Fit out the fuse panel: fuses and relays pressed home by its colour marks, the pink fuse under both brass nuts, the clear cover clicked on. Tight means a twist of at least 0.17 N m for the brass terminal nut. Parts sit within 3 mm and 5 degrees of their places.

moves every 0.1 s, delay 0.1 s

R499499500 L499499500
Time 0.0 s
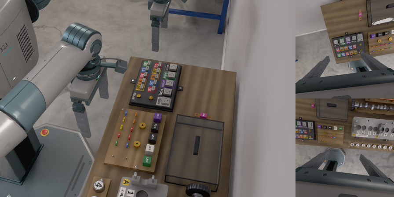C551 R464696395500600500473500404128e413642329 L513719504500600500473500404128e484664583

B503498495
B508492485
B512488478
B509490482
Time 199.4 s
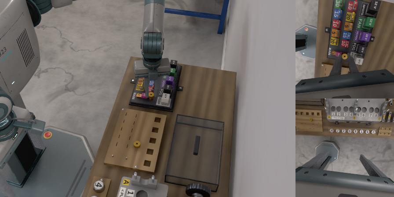C551 R425695353500600500468500405128e363658304 L504765473500600500600500502022e501683557

L500499502500577499500
L500499502500577499500e501497497
Re502500500 L500499502500577499500
L500499502499570499500
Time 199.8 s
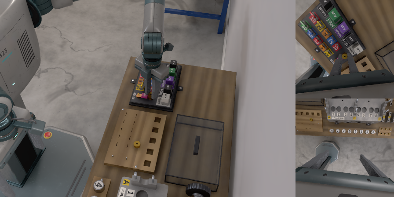C551 R425695353500600500468500405128e363659304 L504765473499600500569500428022e501682557

L500499502499559499500e500498498
L500499502499549499500
L500499502499542499500
L500499502499539499500
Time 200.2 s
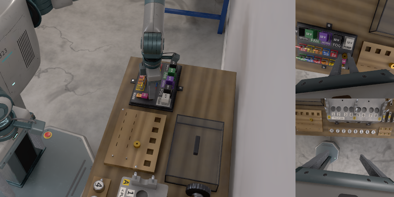C551 R425695353500600500468500405128e363659304 L504765473499600500508500400022e501681556

L500499502500538500500
L500499501500539500500
L500499501500539500500
L499499501500495500500
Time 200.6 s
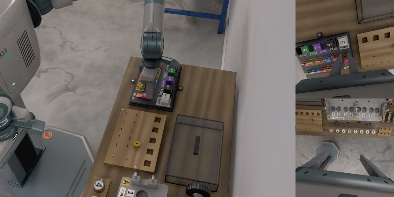C551 R425695353500600500468500405128e363659304 L504765473500600500468500405022e501681556

hold
hold
hold
hold
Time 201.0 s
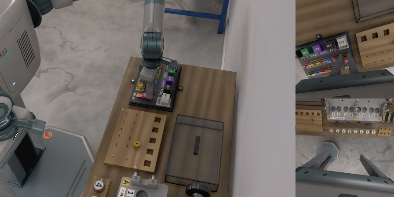C551 R425695353500600500468500405128e363659304 L504765473500600500468500405022e501682556

L500499501500498500514
hold
hold
hold
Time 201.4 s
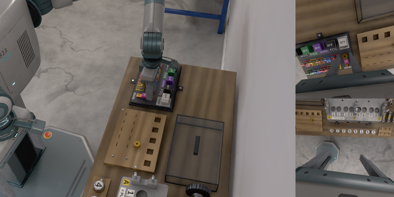C551 R425695353500600500468500405128e363659304 L505765473500600500471500404036e501682556

L499498501
L499492501
L498485499500498500500e500488499
L496477488500488500500e503484489
L493473473500474500500
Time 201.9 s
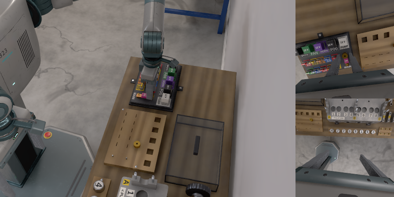C551 R425695353500600500468500405128e363659304 L505764473500600500472500404036e501681557

L489477456500459500500
L486484444500447500500
L484492436500439500500
L483496432500435500500e510496428
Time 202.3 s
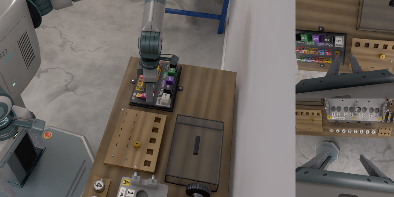C551 R425695353500600500468500405128e363659304 L502757461500600500509500400036e504676546

L482498430500433500500e507498428
L482499429500432500500e503498428
L482501431499431500500e499501430
L483505435499431500500e495501431
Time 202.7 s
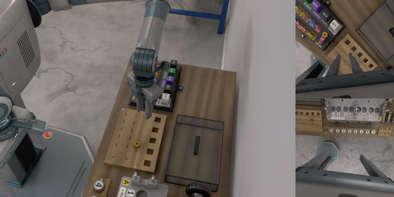C551 R425695353500600500468500405128e363659304 L497756439500600501572501431036e506675523

L485511446500432500500e494505443
L489518459500433500500
L493521475500439500500
L496521488499448499500
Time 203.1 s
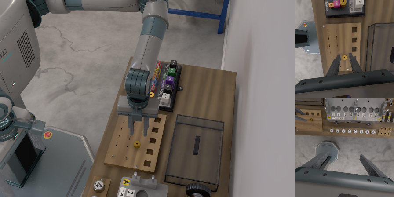C551 R425695353500600500468500405128e363659304 L492759421499600501600501498036e505676503

L498514496499465499500
hold
L499502500499492500500
hold
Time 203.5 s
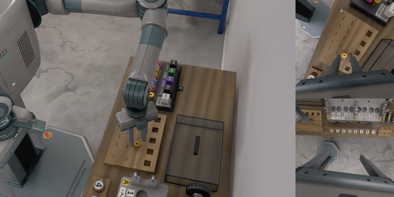C551 R425695353500600500468500405128e363659304 L492764417500600500591500542036e505679500

L500500501500499500500
hold
hold
L498502501
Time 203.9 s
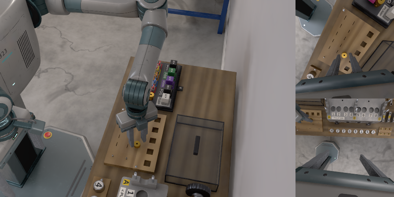C551 R425695353500600500468500405128e363659304 L492765417500600500589500545036e505679500

L498506500
L497509500
L498510501
L499507501
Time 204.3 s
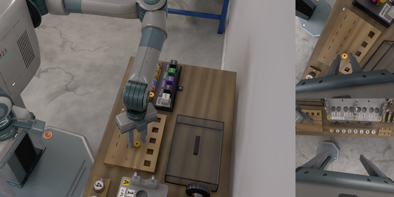C551 R425695353500600500468500405128e363659304 L491767417500600500590500545036e504680499

L500503501500500500464
hold
L499500501
hold
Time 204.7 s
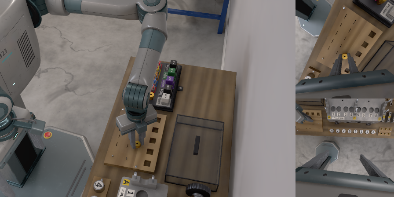C551 R425695353500600500468500405128e363659304 L491768417500600500589500545022e504682499

L499499501
L499493501
L499485502500499500500
L500475511500489500500
L500469524500477500500
L500473542500461500500
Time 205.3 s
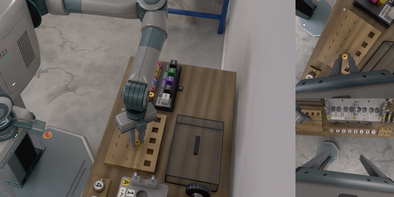C551 R425695353500600500468500405128e363659304 L491765417500600500588500547022e505680500

L500481557500449500500
L501490567500441501500e504488564
L500495572501437501500e501489566
L500498573501436501500
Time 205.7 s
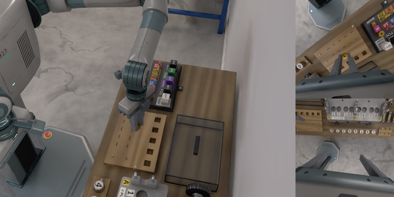C551 R425695353500600500468500405128e363659304 L492758433500600499556500583022e506674515

L499499574501435501500
L500500572501435501500
L500501570501435501500
L500504562501435501500e486500558
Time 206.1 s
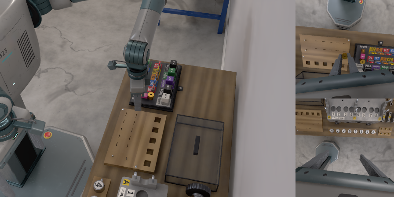C551 R425695353500600500468500405128e363659304 L492758455500600499489501599022e505672538

L500507552501436500500
L499510537501442500500
L499511525501451500500
L499509513501467501500
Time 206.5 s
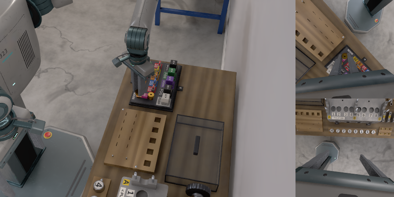C551 R425695353500600500468500405128e363659304 L492760473500600499428501570022e500673556

hold
L499502503
hold
hold
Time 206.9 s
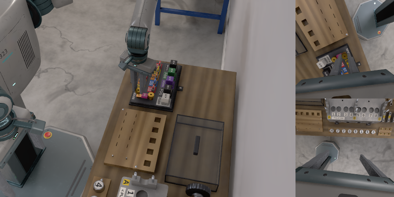C551 R425695353500600500468500405128e363659304 L492762476499600500412499547022e500675558

hold
L500501500
L500503500
L500505500
L500506500
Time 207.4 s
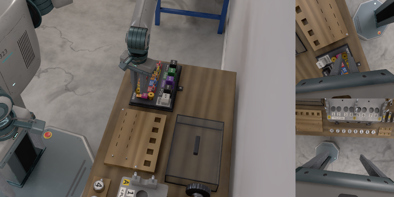C551 R425695353500600500468500405128e363659304 L492763476499600500411499546022e500675558

L500506500
L499506501
L499504501
hold
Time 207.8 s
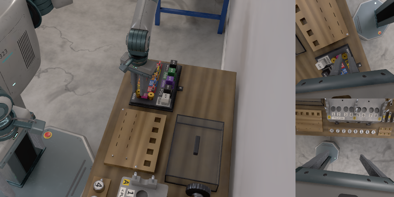C551 R425695353500600500468500405128e363659304 L492765476499600500411499546022e500677558

hold
L499503501500513499500
L499503501500529499500e501499499
L500503501499549499500
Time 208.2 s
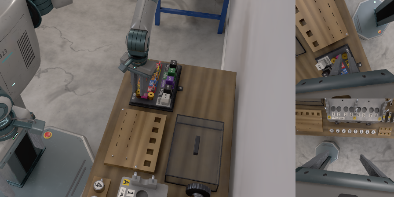C551 R425695353500600500468500405128e363659304 L492765476500600500414500552022e500677558

L500503501499563500500e500497499
L500503501499572500500
L499503501499576500500
L499503501499578500500e501500499
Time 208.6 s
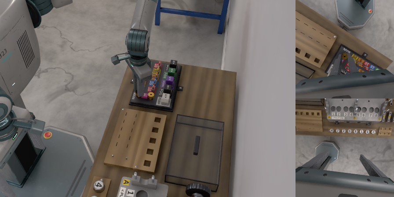C551 R424695353500600500468500405128e363659304 L492765476500600500464500593022e500675557

L499503501499579500500
L499503501499579500500e500498500
L499503501499579500500
L499503501499579500500e500498500
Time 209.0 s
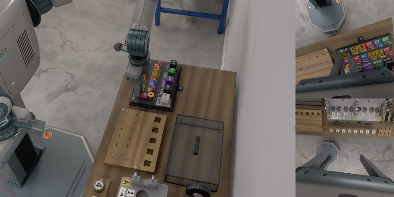C551 R424695353500600500468500405128e363658304 L492765475500600500546500589022e500675557

L499503501499579500500
L500503501499579500500
L500503501499579500500e500499499
L500503502499579500500
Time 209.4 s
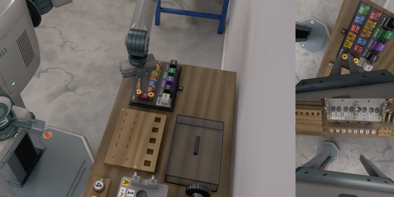C551 R425695353500600500468500405128e363659304 L492765475500600500597500524022e500674557

L500503502499579500500
L500503502499579500500e500499499
L500503501499579500500
L500503501500579499500
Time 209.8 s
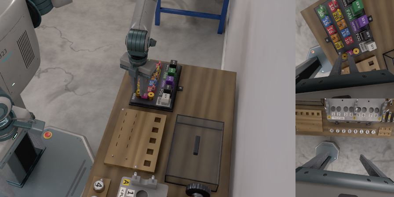C551 R425695353500600500468500405128e363659304 L492765475500600500582500442022e500673557

L500503501499579499500e500498498
L500503501499579499500
L500503501499579499500
L500502501499579499500e500498498
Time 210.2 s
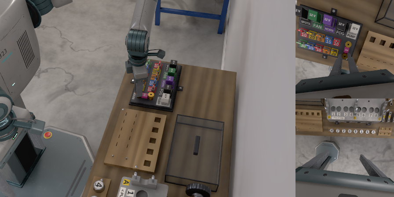C551 R425695353500600500468500405128e363659304 L492765476500600500510500401022e500672556

L500502501499579500500
L500502501499579500500
L500501501499579500500e500498499
L500501501499579500500
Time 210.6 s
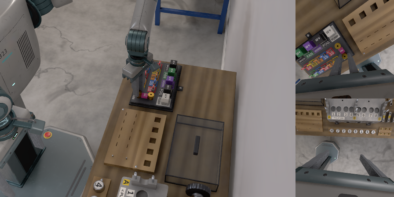C551 R425695353500600500468500405128e363659304 L492765476500600500432500427022e500671556

L500500501499575500500
L500500501499556500500
hold
hold
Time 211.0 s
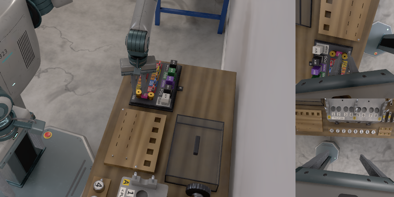C551 R425695353500600500468500405128e363659304 L492765476500600500400500491022e500671556

hold
hold
hold
L500500501500501500510
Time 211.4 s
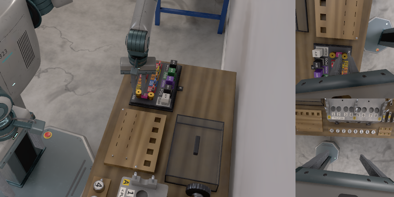C551 R425695353500600500468500405128e363659304 L492765476500600500400500499022e500671556

L500500501500501500509
hold
hold
L498499500499496500500
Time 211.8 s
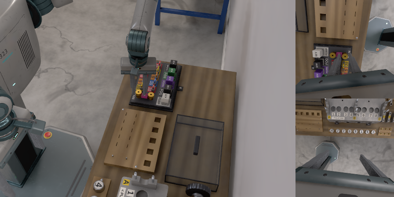C551 R425695353500600500468500405128e363659304 L492765476499600500400499500031e500671556

L499499500500476500500e501499499
L499500501500453500500
L499500501500436500500e500499499
L499500501500428500500
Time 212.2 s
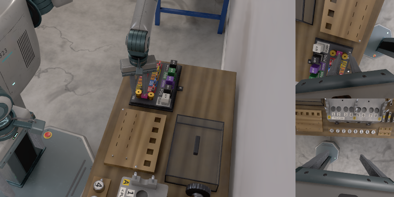C551 R425695353500600500468500405128e363659304 L492765476500600500404500471031e500671556

L499500501500424500500
L500499501500423500500e500501499
L499499501501423500500
L499499501501423501500
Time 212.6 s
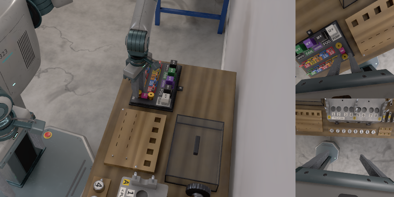C551 R425695353500600500468500405128e363659304 L492765476500600500456500410031e500671556

L499499500500422501500
L500500501500422500500e501505501
L500500501500422500500
L499500501500423500500e500501500
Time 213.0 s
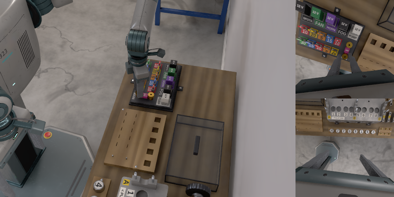C551 R425695353500600500468500405128e363659304 L492765476500600500538500408031e500672556

L499500501500423500500
L499499501500423500500
L500498500500422500500e500502501
L499499501500422500500
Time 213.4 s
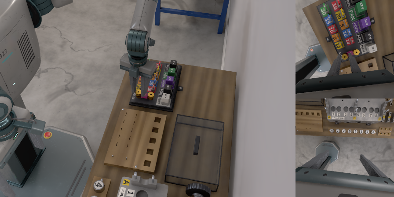C551 R425695353500600500468500405128e363659304 L492765476500600500594500467031e500673557

L499500501500422500500e501500499
L499500501500423500500
L499499501500423500500
L499500501500423501500e500504500
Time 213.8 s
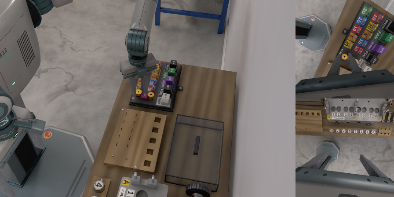C551 R425695353500600500468500405128e363659304 L492765476500600500587500549031e500673557

L499499501500422501500
L500499501500422500500
L500499501501422500500e501502498
L499499501501423500500
